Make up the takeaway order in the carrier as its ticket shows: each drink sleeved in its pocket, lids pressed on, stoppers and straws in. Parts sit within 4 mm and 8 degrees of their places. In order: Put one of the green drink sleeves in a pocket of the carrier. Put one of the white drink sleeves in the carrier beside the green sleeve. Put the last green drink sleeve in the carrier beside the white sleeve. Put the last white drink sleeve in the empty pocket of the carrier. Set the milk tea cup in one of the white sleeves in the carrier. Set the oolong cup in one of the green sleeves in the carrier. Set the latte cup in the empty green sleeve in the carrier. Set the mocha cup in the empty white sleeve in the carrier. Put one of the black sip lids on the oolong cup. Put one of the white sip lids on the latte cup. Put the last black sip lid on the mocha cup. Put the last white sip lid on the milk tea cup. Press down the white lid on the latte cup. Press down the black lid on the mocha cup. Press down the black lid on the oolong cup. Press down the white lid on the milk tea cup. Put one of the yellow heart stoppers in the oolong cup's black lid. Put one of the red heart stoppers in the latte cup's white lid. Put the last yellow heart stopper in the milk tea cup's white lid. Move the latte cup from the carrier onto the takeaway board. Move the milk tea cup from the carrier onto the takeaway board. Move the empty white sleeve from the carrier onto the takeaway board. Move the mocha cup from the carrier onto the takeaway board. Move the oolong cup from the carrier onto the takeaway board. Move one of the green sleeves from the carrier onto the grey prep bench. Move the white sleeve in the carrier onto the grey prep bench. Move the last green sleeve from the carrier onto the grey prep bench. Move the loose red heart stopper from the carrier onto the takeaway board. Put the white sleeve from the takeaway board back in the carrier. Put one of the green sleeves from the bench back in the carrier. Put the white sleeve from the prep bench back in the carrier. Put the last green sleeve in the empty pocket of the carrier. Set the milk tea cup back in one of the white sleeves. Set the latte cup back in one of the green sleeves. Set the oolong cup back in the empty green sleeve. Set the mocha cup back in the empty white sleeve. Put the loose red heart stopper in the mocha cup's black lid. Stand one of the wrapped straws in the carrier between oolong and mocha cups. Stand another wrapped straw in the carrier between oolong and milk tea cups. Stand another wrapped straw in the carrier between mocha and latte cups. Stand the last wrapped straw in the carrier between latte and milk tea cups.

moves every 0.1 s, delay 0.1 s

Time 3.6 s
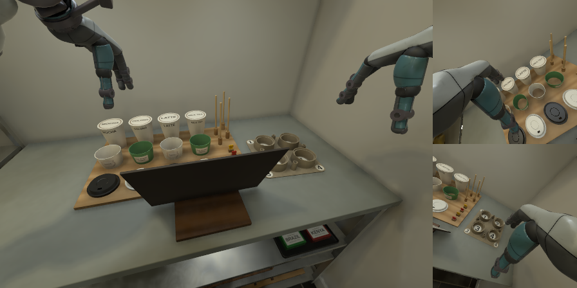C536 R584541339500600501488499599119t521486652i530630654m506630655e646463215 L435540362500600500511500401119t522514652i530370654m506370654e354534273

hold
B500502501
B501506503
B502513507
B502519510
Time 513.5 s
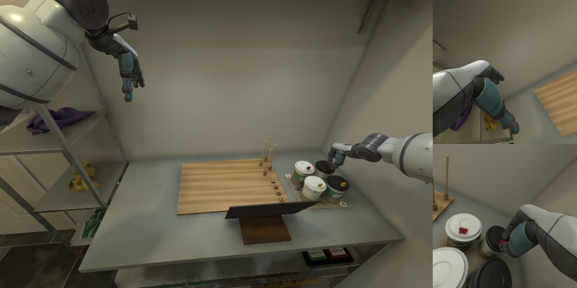C536 R646648411502600509517490598003t521542653i524576655m509555581e662550277 L432548394500600500511500401119t522514652i530370654m506370654e367559301

R499492500m499501505
R500496500i500499500m499500503
Rm500500503
hold
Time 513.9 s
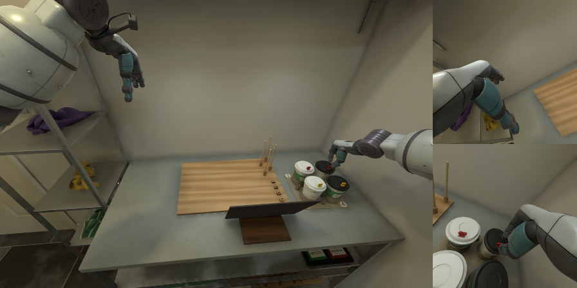C536 R646644411502600509517491598009t521538653i523579655m508555589e663550276 L432548394500600500511500401119t522514652i530370654m506370654e367559301

Rm500500502
hold
R500500499
R499499500t500498500i500502500e500497500
R494493503t500495500i499505500e499495503
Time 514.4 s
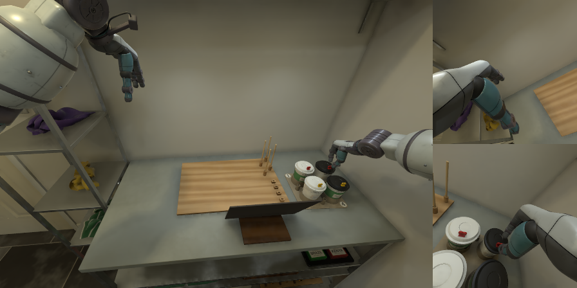C536 R646644411502600509517491598009t521538653i523579655m508554592e663550275 L432548394500600500511500401119t522514652i530370654m506370654e367559301

R486487506500499500500t500494500i499506500e498495505
R473485512500498500500t500496500i499504500e495496510
R461487517500497500500e491497518
R453489520500497500500e487495525
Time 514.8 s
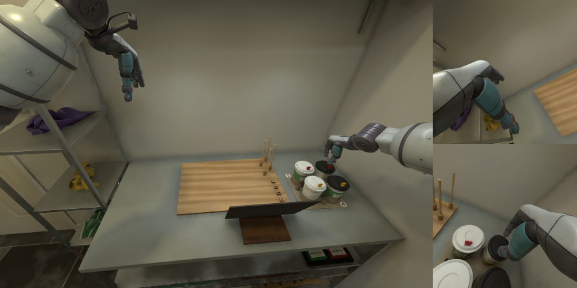C536 R637638415501600510515490598017t521532653i523584655m508555593e662548278 L432548394500600500511500401119t522514652i530370654m506370654e367559301

R452490521500497500500e485495527
R452489521500497500500e484495527
R452490521500496500500e483496528
R452490521501496500500e481495529
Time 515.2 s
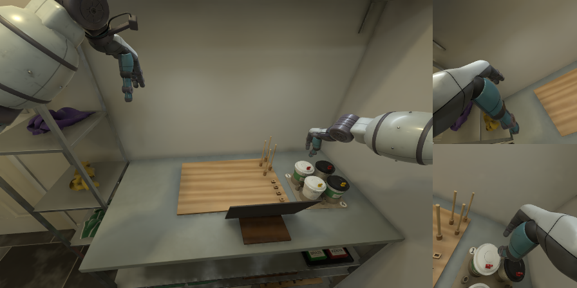C536 R616634424501600510511490599017t521532653i523584655m508555593e655546289 L432548394500600500511500401119t522514652i530370654m506370654e367559301

R452490521501497500500
R452488521501497500500
R454492519500497500500
R459496518500497500500e478497525
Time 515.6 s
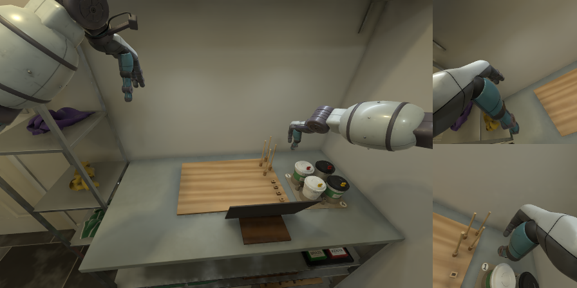C536 R595629433500599510506490599017t521532653i523584655m508555593e647544302 L432548394500600500511500401119t522514652i530370654m506370654e367559301

R467500515500497500500e481498521
R479506509e487501514
R490511503
R497506501501500500500
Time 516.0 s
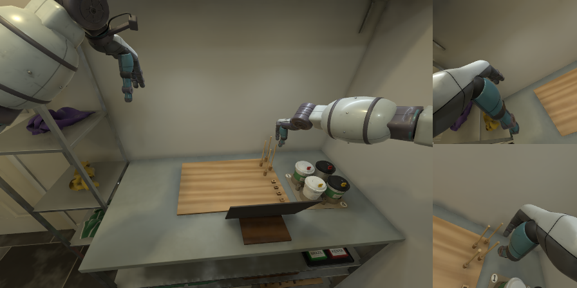C536 R583631438500600510502490599017t521532653i523584655m508555593e639543311 L432548394500600500511500401119t522514652i530370654m506370654e368559301

hold
hold
hold
hold
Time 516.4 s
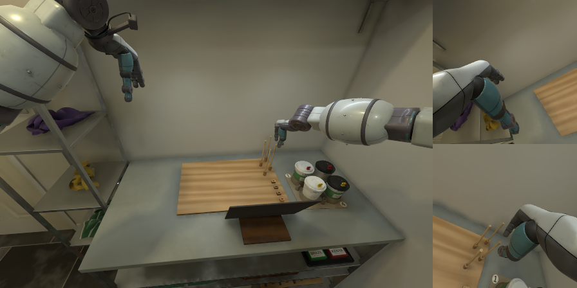C536 R582631438500599511502489599017t521532653i523584655m508555593e638544311 L432548394500600500511500401119t522514652i530370654m506370654e367559301

hold
hold
hold
R498508500500499500500t500505500i500497500
R496517499t500507500i500495500
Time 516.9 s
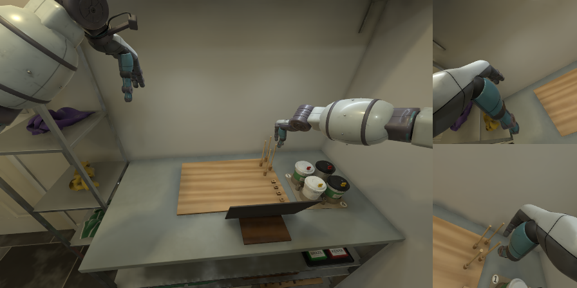C536 R582631438500599511502489599017t521532653i523584655m508555593e638544311 L432548394500600500511500401119t522514652i530370654m506370654e367559301

R497525499
R499525500t500505500i500495500
R500520500t500504500i501495500
R500512500t500504500i501495500e497502503
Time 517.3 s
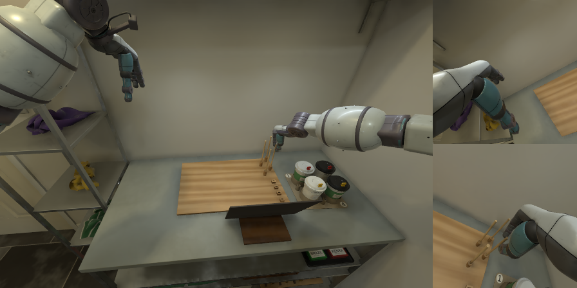C536 R581641438500599511502489599008t521539653i523579655m508554593e636549313 L432548394500600500511500401119t522514652i530370654m506370654e367559301

Rt500505500i501495500e498499502
Rt500505500i500495500
R500500500t500505500i500495500
R500501500t500505500i500495500
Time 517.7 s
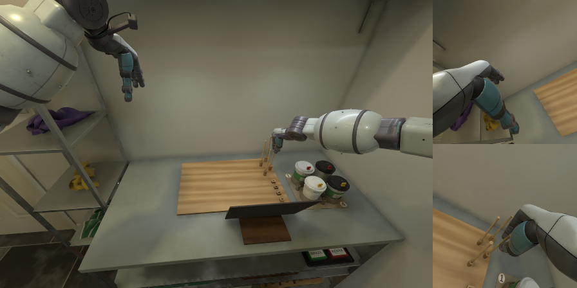C536 R581644438500599511502489599000t521544653i524573655m508554593e636549313 L432548394500600500511500401119t522514652i530370654m506370654e367559301

Rt500501499i500498499
Rt501504498i501495498m500500499
Rt501507497i501492497m500499496
Rt501509497i501491497
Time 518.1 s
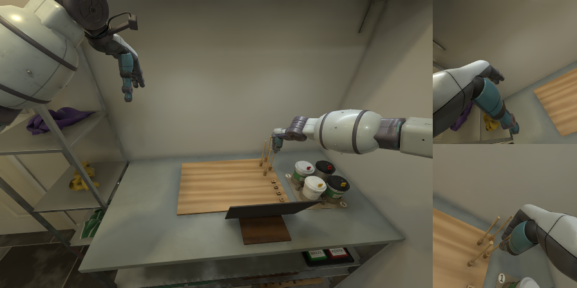C536 R581644438500599511502489599000t521546653i524570655m508555592e636550313 L432548394500600500511500401119t522514652i530370654m506370654e367559301

Rm500500496
Rm500500496
R500499500m500500496
R500492500m500500496
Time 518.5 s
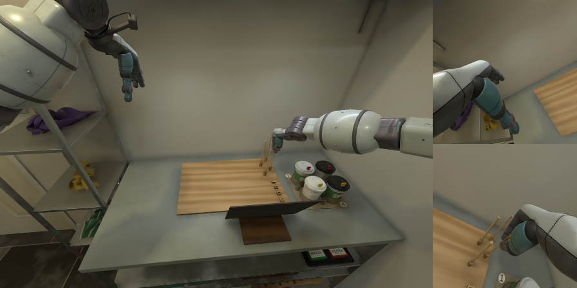C536 R581644438500599511501489599000t521547653i524570655m508554587e636550313 L432548394500600500511500401119t522514652i530370654m506370654e367559301

R500483500
R500477500m500500496
R500476499
R503472498500501500500m500500497e504486496
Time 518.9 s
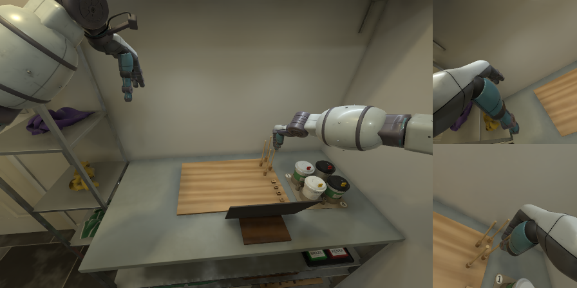C536 R581637438500599511502489599000t521547653i524570655m508554583e637547312 L432548394500600500511500401119t522514652i530370654m506370654e367559301

R507467497499503500500m500501498
R516463493499507500500
R527464487499512500500
R537469483500516500500e519489478
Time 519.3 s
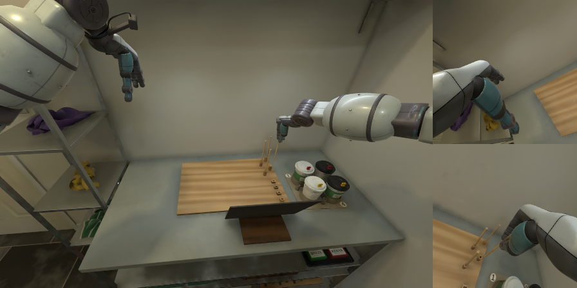C536 R585624437501599510507490599000t521547653i524570655m508555580e640542309 L432548394500600500511500401119t522514652i530370654m506370654e367559301

R542476481500518500500e519491477
R544484480500518499500e517495478
R543488480499518499500e515498480
R543490481499519500500e514499480
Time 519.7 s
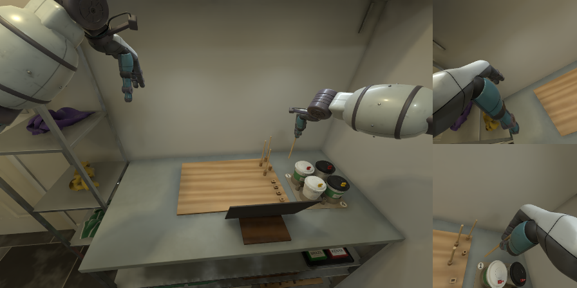C536 R602613428503599510532489594000t521547653i524570655m508555580e649538299 L432548394500600500511500401119t522514652i530370654m506370654e367559301

R543495480499519500500e512501483
R544495481499519499500e511500483
R543495480499519499500e509501486
R543496480500519499500e509501485
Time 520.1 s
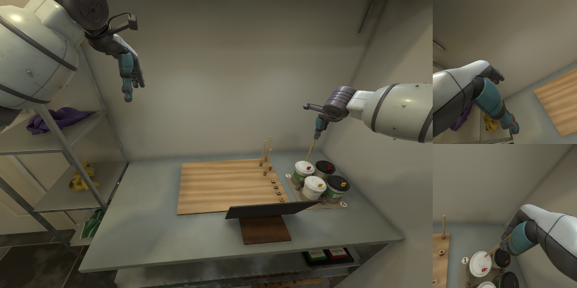C536 R621609420505599509557490582000t521547653i524570655m508555580e655538290 L432548394500600500511500401119t522514652i530370654m506370654e367559301

R544497480500519499500e508503487
R544497481499519499500e507501488
R543499481499519499500e506501489
R538501483499517499500
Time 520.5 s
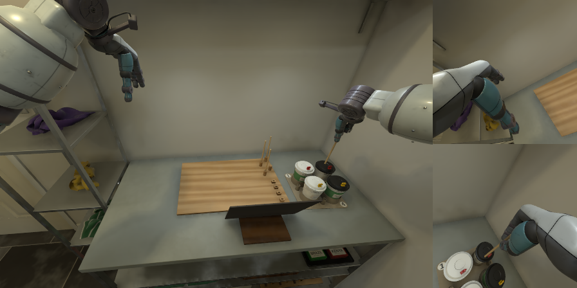C536 R640607411508599507578490562000t521547653i524570655m508555580e659539283 L432548394500600500511500401119t522514652i530370654m506370654e367559301

R531503486499514499500
R520509491499509499500
R510511496500505499500
R504508499
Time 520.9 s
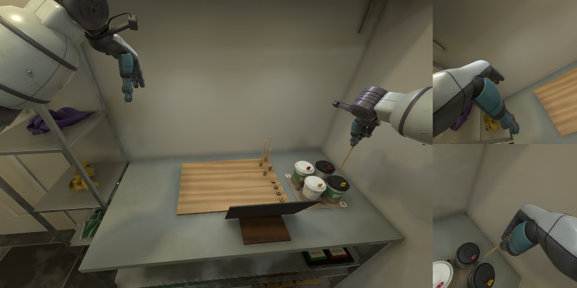C536 R653608405509599505588490546000t521547653i524570655m508555580e660540280 L432548394500600500511500401119t522514652i530370654m506370654e367559301

hold
hold
hold
hold
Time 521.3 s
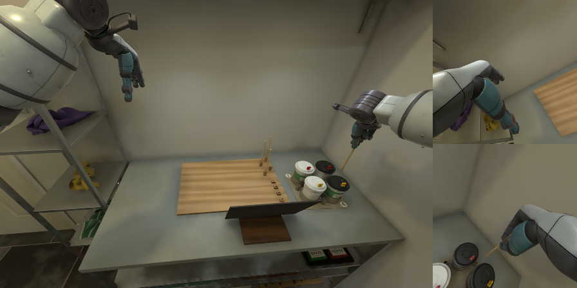C536 R655611404510599504589489543000t521547653i524570655m508555580e660541280 L432548394500600500511500401119t522514652i530370654m506370654e367559301

hold
hold
R499509500
R498517500
R498521500
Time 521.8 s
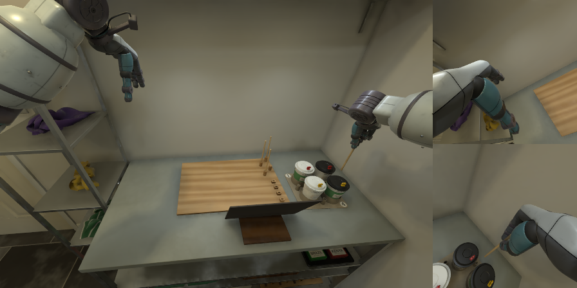C536 R655612404510599504589489544000t521547653i524570655m508555580e660541281 L432548394500600500511500401119t522514652i530370654m506370654e367559301

R499522500501499501500
R499529500t502508498m500501499e499504502
R500537499e497505506
R500534500e496506508
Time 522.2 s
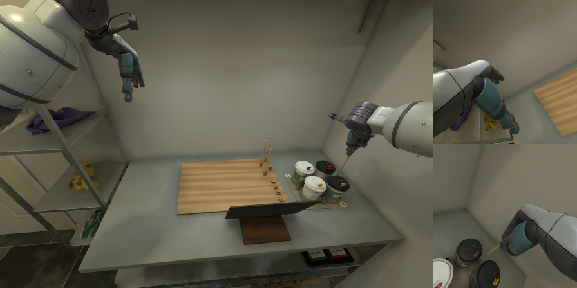C536 R654623404509599505589490544000t521547653i524570655m508555579e660543282 L432548394500600500511500401119t522514652i530370654m506370654e367559301

R500527500
R500514500
hold
hold
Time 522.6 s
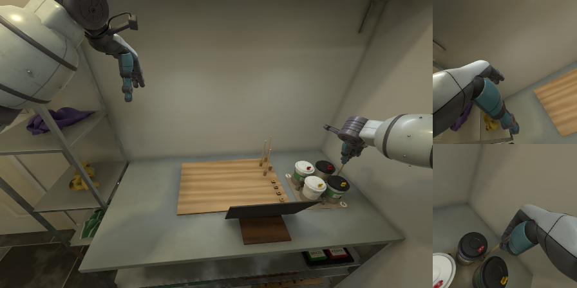C536 R654635404509599505589490544000t522547653i524570655m508556579e658546284 L432548394500600500511500401119t522514652i530370654m506370654e367559301

hold
hold
hold
R499503500
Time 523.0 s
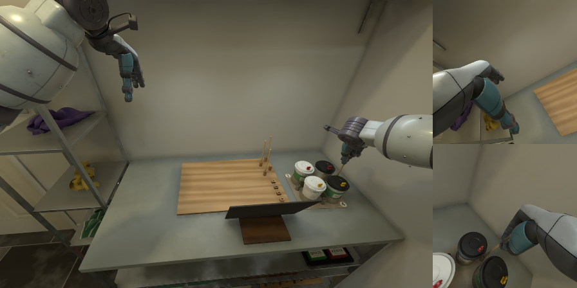C536 R654634404509599505589489544000t522547653i524570655m508556579e658546284 L432548394500600500511500401119t522514652i530370654m506370654e367559301

R499505500
R499506500
R500506500
R500508500
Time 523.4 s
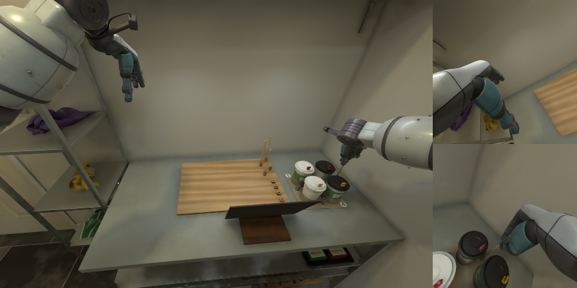C536 R654636404509599505589489544000t522547653i524570655m508556579e658546285 L432548394500600500511500401119t522514652i530370654m506370654e367559301

R500511500
R500514500
R500516500
R500514500
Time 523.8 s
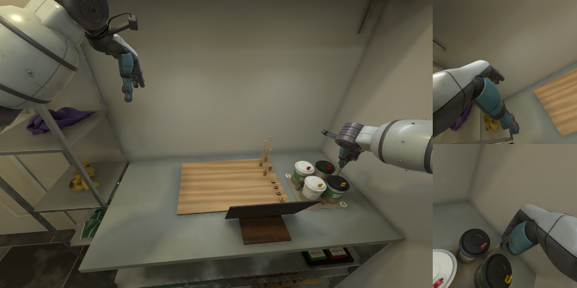C536 R654641404509599505589490544000t522547653i524570655m508556579e658548286 L432548394500600500511500401119t522514652i530370654m506370654e367559301

R500510500
R500505500
hold
hold
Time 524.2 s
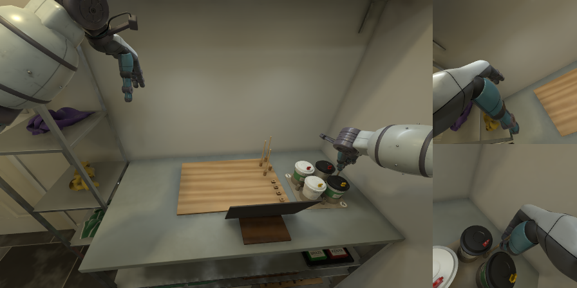C536 R654646404509599505589490544000t522547653i524570655m508556579e657549287 L432548394500600500511500401119t522514652i530370654m506370654e367559301

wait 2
Rt501504499i501496499
R500501500t500501500i500499500
Rt500499500i500501500
R500499500
R500489500t500499500i500501500e501494499
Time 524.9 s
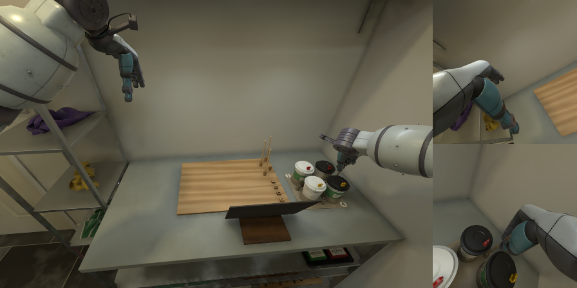C536 R654646404509599505589489544000t521546653i524571655m508556579e657549287 L432548394500600500511500401119t522514652i530370654m506370654e367559301

R500479500t500499500i500501500
R499469500t500495500i499505500m500500501
R496467501500499500500t500491500i498509500m500501504
R485474504500494500500t500488500i498511500m500498508
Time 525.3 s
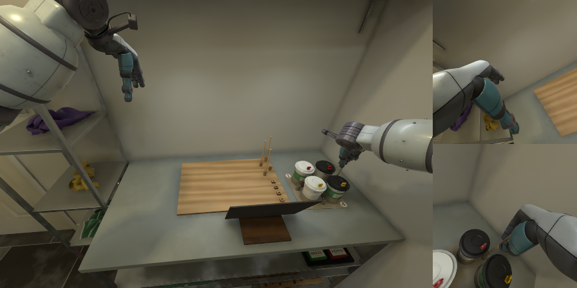C536 R654637404509599506589489544000t521544653i524573655m508556579e658546285 L432548394500600500511500401119t522514652i530370654m506370654e367559301

R472484508500489500500i499508500m500498510e499493502
R460493511499485500500
R453496514499483500500i500502500m500500503
R450498514500481500500m500500503
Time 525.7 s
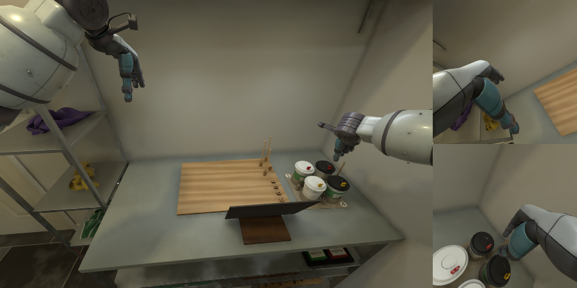C536 R642629407508599507581489557016t521533653i523584655m509554589e658544285 L432548393500600500511500401119t522514652i530370654m506370654e367559301

R450498513500481500500e493497511
R451498513500481500500m500500503e492495512
R451497513500481501500e491496513
R451499513500481501500e491497514
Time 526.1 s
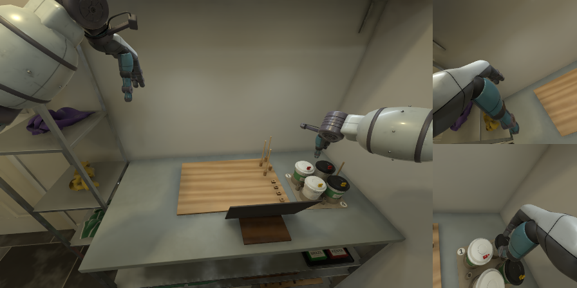C536 R621628413507599508562489578017t521532653i523585655m509554592e654543291 L432548394500600500511500401119t522514652i530370654m506370654e367559301

R451499514500481501500e490498515
R450499514500481501500e488498517
R451496515501481501500e487497517
R451498513500481501500e486497517
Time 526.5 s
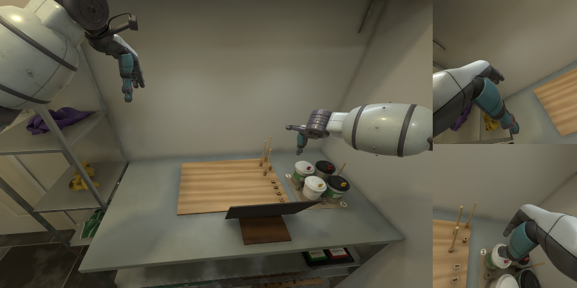C536 R599627419505599509537490592017t521532653i523585655m509554593e650541297 L432548393500600500511500401119t522514652i530370654m506370654e367559301

R452500513500481501500e485498518
R457502513500483501500e485499518
R464507510500486501500e486501516
R476510507500491501500
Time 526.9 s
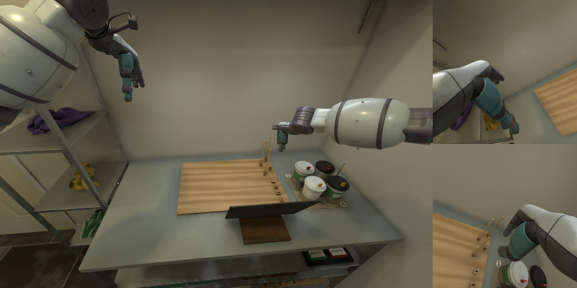C536 R578627425502599510510490599017t521532653i523585655m509554593e643540306 L432548394500600500511500401119t522514652i530370654m506370654e367559301

R489509504501496501500
R497508500
R500503499500499500500
R501500500
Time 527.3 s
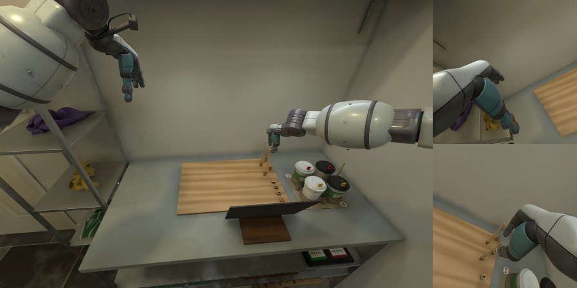C536 R571632427500599510502490599017t521532653i523585655m509554593e639542310 L432548394500600500511500401119t522514652i530370654m506370654e367559301

R501500500500500500500
R500501500
hold
hold
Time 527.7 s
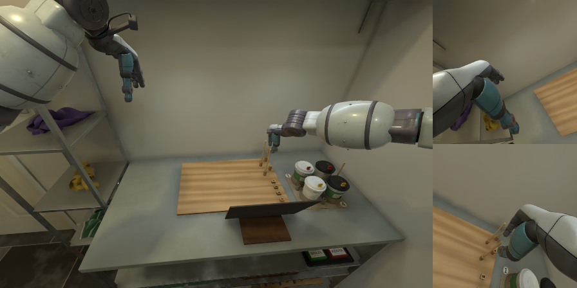C536 R571632427500599510501490599017t521532653i523585655m509554593e640542310 L432548394500600500511500401119t522514652i530370654m506370654e367559301

hold
R501508501t500504500i500496500
R501517502t500505500i500494500
R500524502t500505500
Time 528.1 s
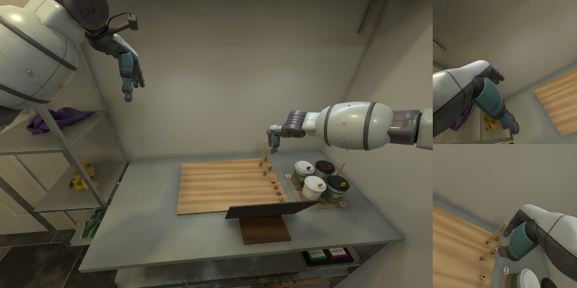C536 R571634427500599510501490599014t521534653i523583655m509554593e639543310 L432548394500600500511500401119t522514652i530370654m506370654e367559301

R500524501t500504500i501494500e496509504
R500520500t500504500i501494500e497507503
R499511500t500504500i501494500e498505502
R500505499t500504500i501494500e499503501
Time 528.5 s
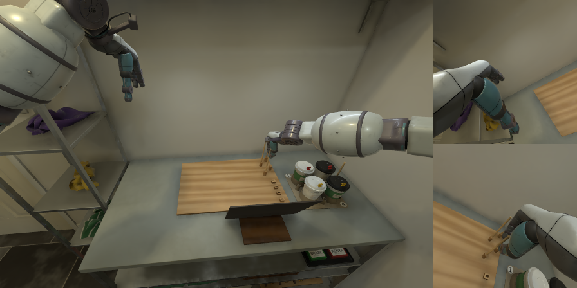C536 R571643427500600510501490599005t521539653i524575655m509554593e638547311 L432548394500600500511500401119t522514652i530370654m506370654e367559301

Rt500504500i501494500
R500500500t500504500i501494500
Rt500504500i500494500
Rt499500500i500498500
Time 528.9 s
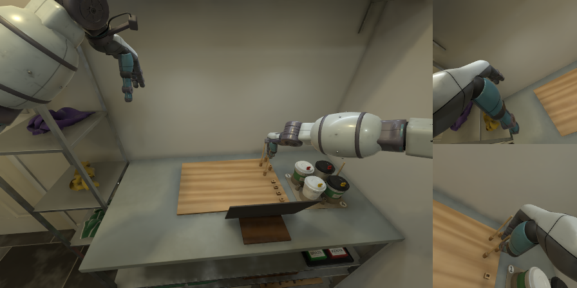C536 R571644428500599510501490599000t522543653i525569656m509554593e637547312 L432548394500600500511500401119t522514652i530370654m506370654e367559301

Rt500503499i500496498m500500499
Rt501507498i501493497m500500496
Rt501509497i501492497
Rt501509497m500500496
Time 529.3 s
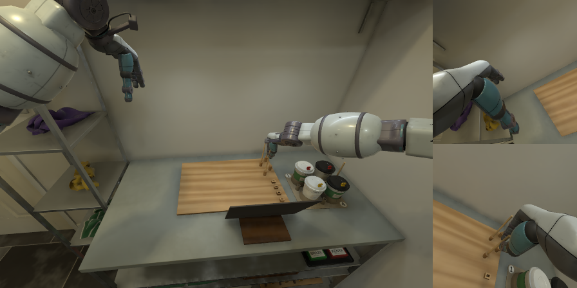C536 R571644428500599510501490599000t521544653i525567655m509554590e637547312 L432548394500600500511500401119t522514652i530370654m506370654e367559301

Ri501492497m500500496
Rm500500496
Rm500500496
R500495500t501506499i501493498m500500496
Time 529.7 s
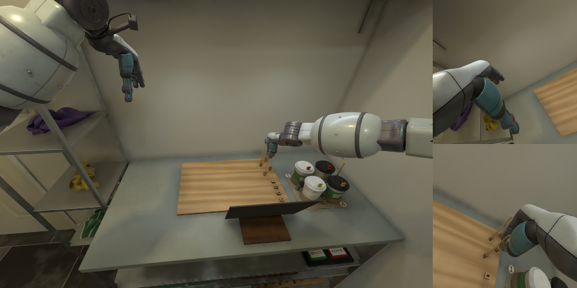C536 R571644428500599510501490599000t521545653i525567655m509554585e637547312 L432548394500600500511500401119t522514652i530370654m506370654e367559301

R500487500t501503499i501496499m500500496
R500480500m500501498
R500478500m500501500e503489497
R502475498500500500500m500500501e505487495
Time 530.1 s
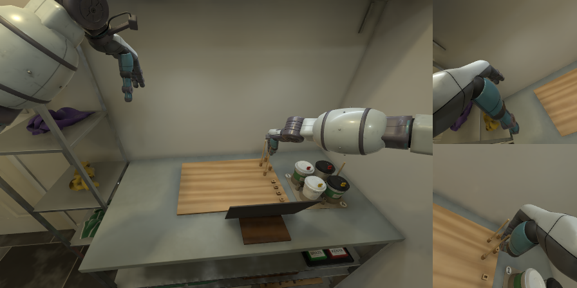C536 R571638428500599510501490599000t521544653i525567655m509555581e638546311 L432548394500600500511500401119t522514652i530370654m506370654e367559301

R505471496500499500500e509487490
R513468491500497500500e516487481
R524468482500494500500e524488471
R533472475500492501500e530492462
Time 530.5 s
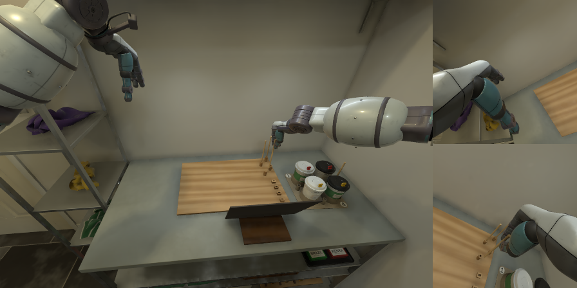C536 R575625424500599511498489599000t521544653i525567655m509555582e643540306 L432548394500600500511500401119t522514652i530370654m506370654e367559301

R538478471499490501500t501506499i500495498e532497456
R541482470499489500500t502507499i501494498m500500499e531499453
R542486469499489500500i501493498m500501498
R543490468499489500500t502508498i501492498m500501497
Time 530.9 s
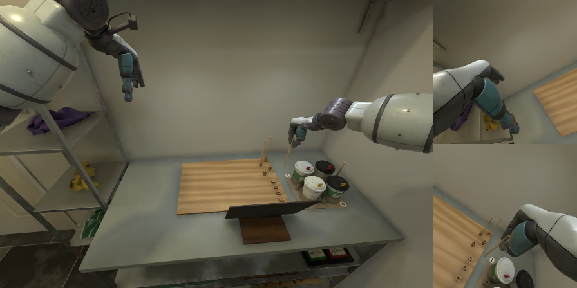C536 R592615412499599511483489598000t521545653i525567655m509555582e656538288 L432548394500600500511500401119t522514652i530370654m506370654e367559301

R542490468500489501500t501509497i501490497
R543490468500489501500t502509497
R544491468499489500500m500500499
R544492469499489500500
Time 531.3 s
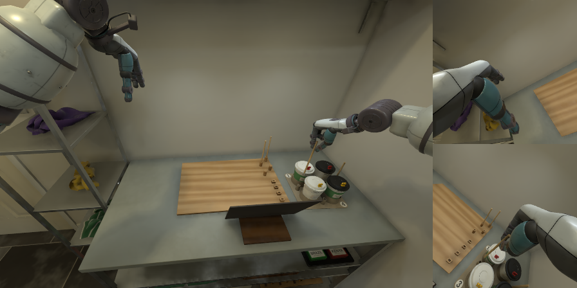C536 R610610398497599511467489594000t521545653i525567655m509556579e666543267 L432548394500600500511500401119t522514652i530370654m506370654e367559301

R543492469499488500500
R540495471499489501500
R534499475499491501500
R525505482499494500500
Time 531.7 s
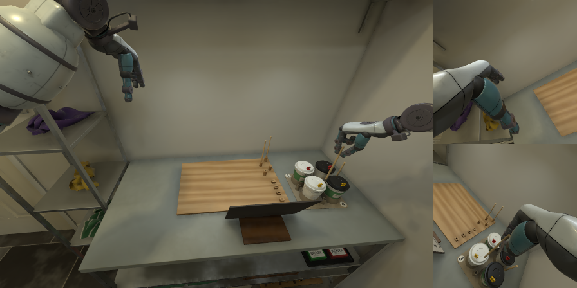C536 R628608385495599510453489587000t521545653i525567655m509556579e671548250 L432548394500600500511500401119t522514652i530370654m506370654e367559301

R515509490499497500500
R506509496499498500500t501507498i501493497
R502505499t501504499i501495498
Rt501503499i500497499m500500502
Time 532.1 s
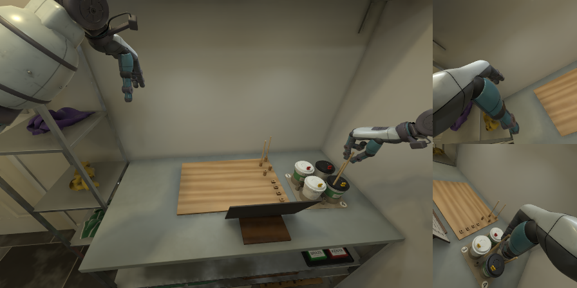C536 R633611381494599509448489585000t521545653i525567655m509556579e672550244 L432548394500600500511500401119t522514652i530370654m506370654e367559301

R500500500m500499503
Rm500499504
hold
hold
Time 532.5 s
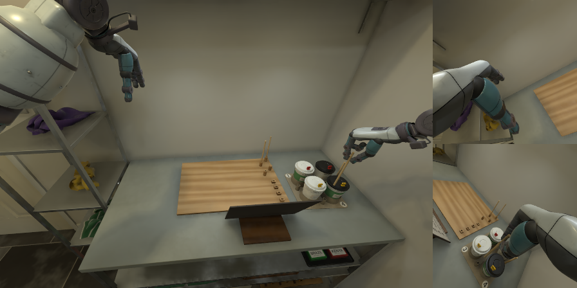C536 R633611381495599509448489585000t521544653i525567655m509555582e672550245 L432548394500600500511500401119t522514652i530370654m506370654e367559301

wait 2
R500503501
R501507501
R501509501
R501509501
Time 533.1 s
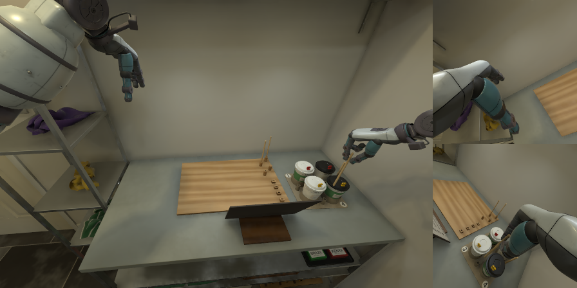C536 R634612381495599509448490585000t521544653i525567655m509555583e672550245 L432548394500600500511500401119t522514652i530370654m506370654e367559301

R500508501
R500508501
R500508501
R501509501
